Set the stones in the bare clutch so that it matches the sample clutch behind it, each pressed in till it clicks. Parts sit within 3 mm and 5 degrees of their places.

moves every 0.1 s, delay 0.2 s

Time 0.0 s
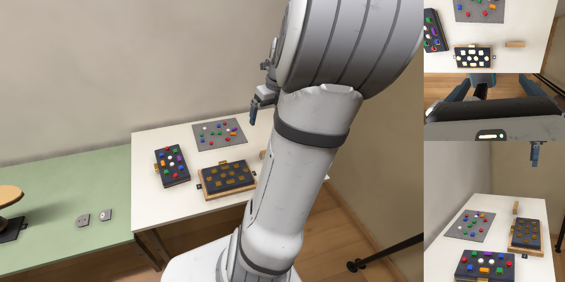C547 R545613380500600499594501535110e525517296

hold
B504500500
B513500500
B522500500
B526500501
B522500501
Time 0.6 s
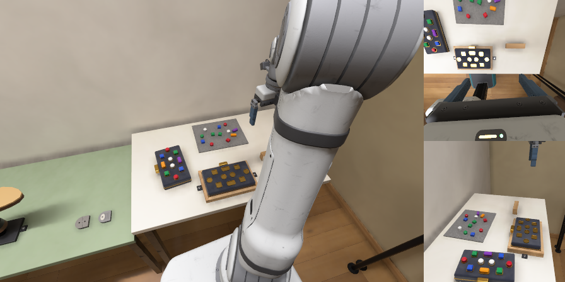C547 R545613380500600499594501535110e525517297

hold
hold
hold
hold
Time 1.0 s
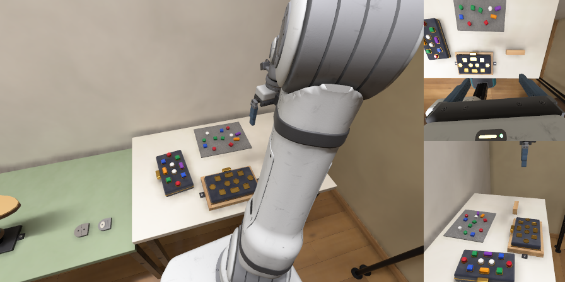C547 R545613380500600499594501535110e525517297

hold
R496506503500500500460 B500500500
R491513506500500500460
R484523513500501500460
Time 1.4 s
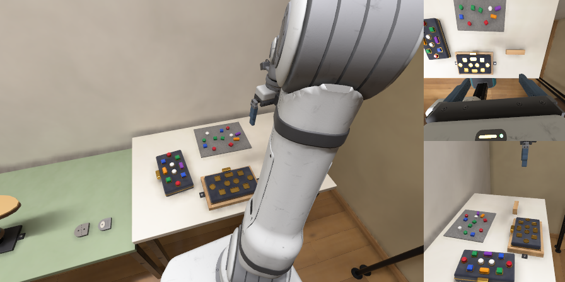C547 R544614381500600499594501535109e525517297

R479529518500501500460
R474536520500501500460
R471540522501502500460
R470542523501502500460
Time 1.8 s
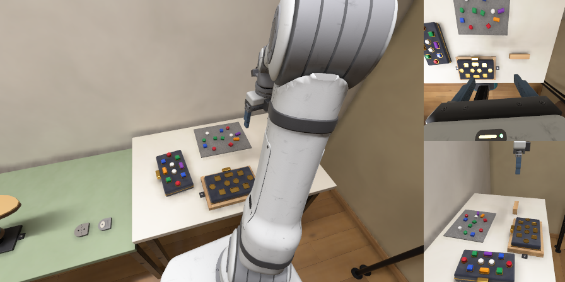C547 R536625386500600499594500534078e525520307

R470542523501501500461
R470542523500501501500
R470543523500502501500
R471543523
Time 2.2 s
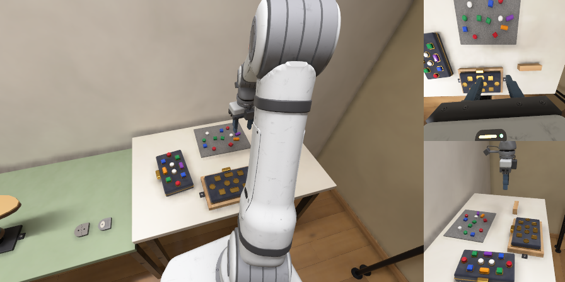C547 R522645397500600499595500531037e521526322

R471543523501501500500
R471543523501501500500
R471543522501502500500
R472542522
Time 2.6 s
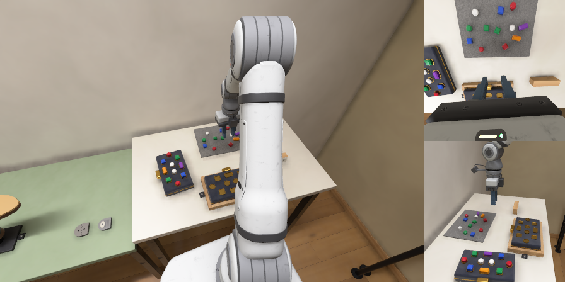C547 R510663406500600499596500529030e516537338

R474540520501501501500
R479535517501501501500
R483528513
R489519508500501500500
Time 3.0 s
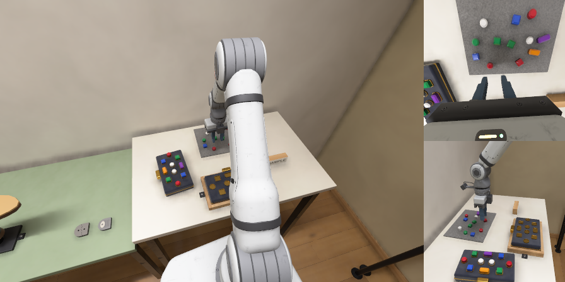C547 R501677413500600500596500528030e510550350

R494513504
R498506502
hold
R500499500501500500500
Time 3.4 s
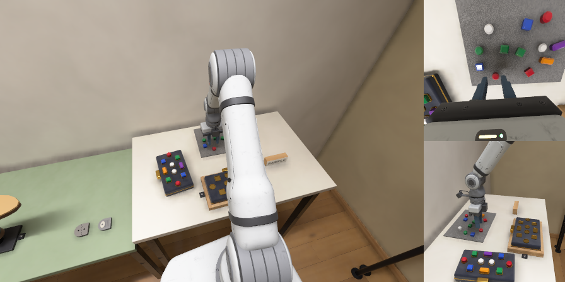C547 R498683415500600499596500527030e508555354

hold
hold
R503507497
R505514494
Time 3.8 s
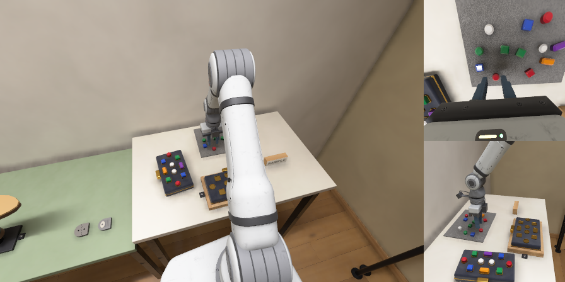C547 R498683415500600500596500527030e508555353

R505517494
R502514498
R500511499
R500508500
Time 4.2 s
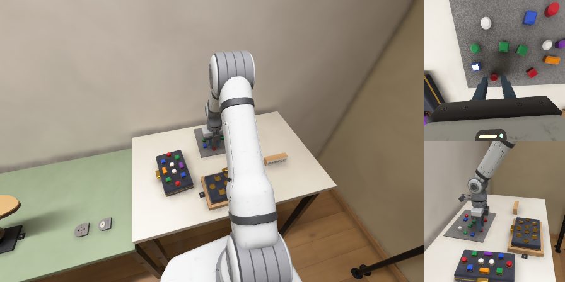C547 R500689414500600500596500527030e508557355

R500504500
hold
R500500500
R500500500500500500470
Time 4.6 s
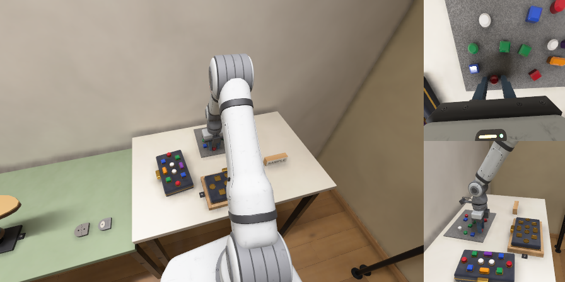C547 R500691414500600500596500527030e508559356

hold
hold
hold
hold
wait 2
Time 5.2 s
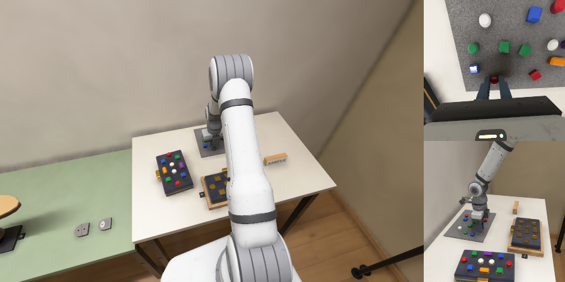C547 R500691414500600500596500527018e508559356

hold
R500491500
R500482498
R500477489
R499478478
R498480465
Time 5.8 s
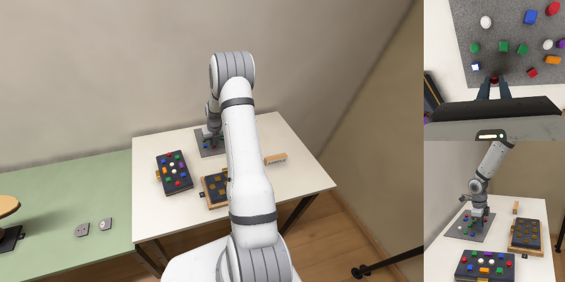C547 R500686412500600500596500527018e508554353

R498482454
R499485447
R499487446
R498489446
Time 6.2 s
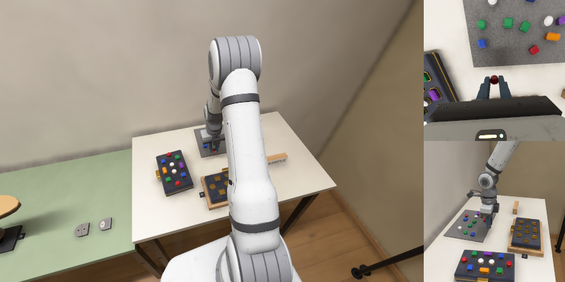C547 R499678395500600501596500527018e508542343

R498490446
R498492446
R498494448
R498497454
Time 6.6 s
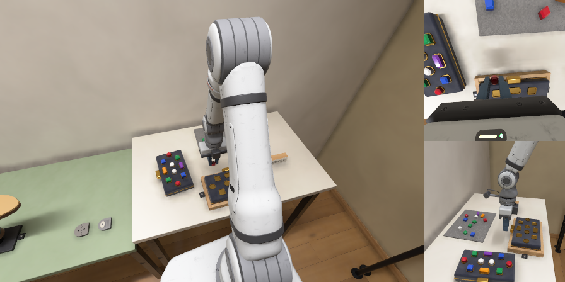C547 R498674370500600501596500527018e507532330

R499499462
R499502472
R499503482
R499504490
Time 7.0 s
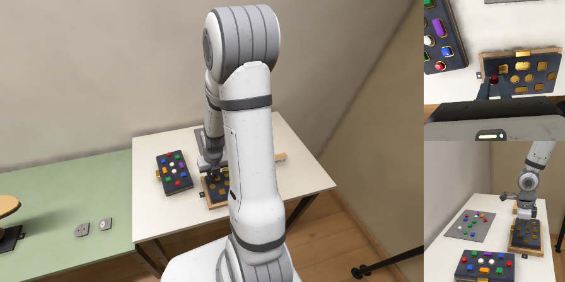C547 R498674356500600500596500527018e507528323

R500503496
hold
hold
hold
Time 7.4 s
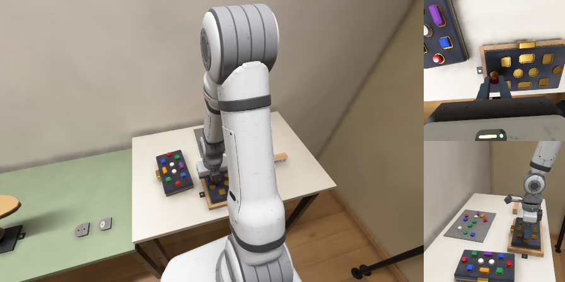C547 R498675354500600500596500527018e506528323

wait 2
R500505499
R499510499500500501500
R499510499
R500506500
hold
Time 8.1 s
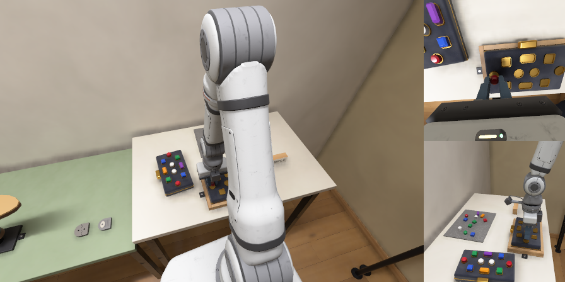C547 R497678354499600500596501527018e505530326

hold
hold
hold
hold
R500502500
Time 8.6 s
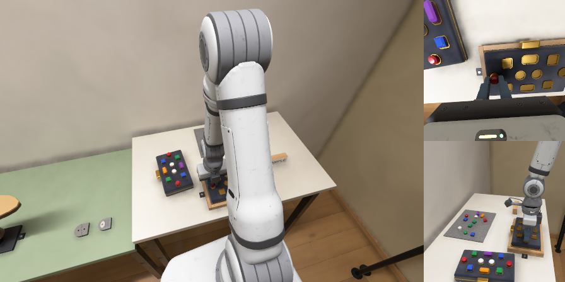C547 R497678354499600500596501527018e505530327

R499504500500500499500
R499506500
R500505500
R501506500
R500506500
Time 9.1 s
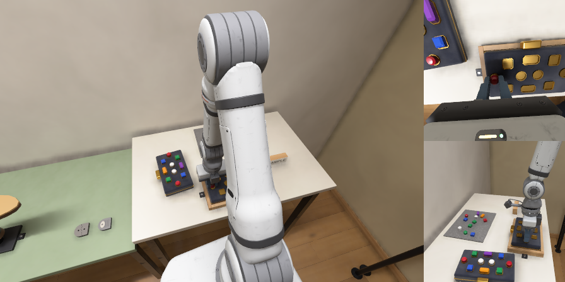C547 R497680354500600500596500527018e504532329

R500507499
R500508500
hold
R500507500
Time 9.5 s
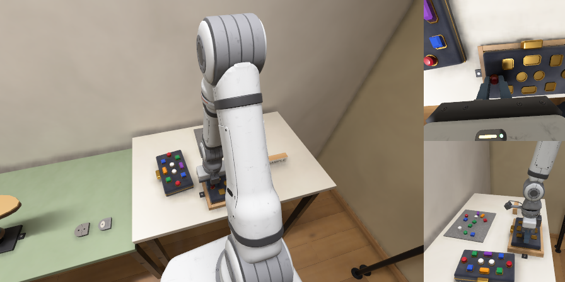C547 R497681354500600501596500527018e504532330

R500504500
R500501500
R500499500
R500498500
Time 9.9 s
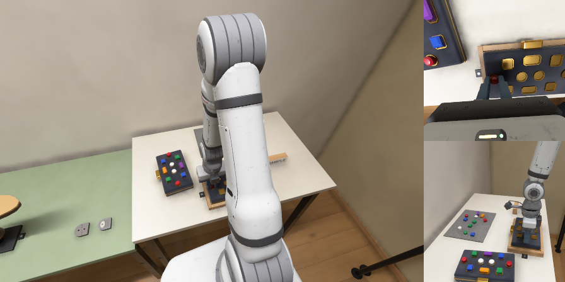C547 R497681354500600500596500527018e504532329

hold
hold
hold
R500498500500500500510
